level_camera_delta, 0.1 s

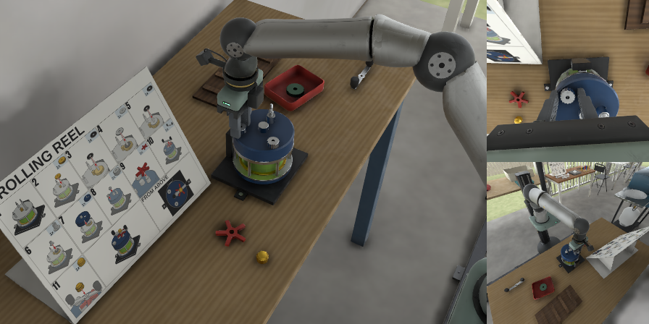R -1 916 948, 0 100 0, 47 0 88, 33. Camera 1056, 0 74 68, 100 -1 0

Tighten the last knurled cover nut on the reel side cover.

R500499500500500500467
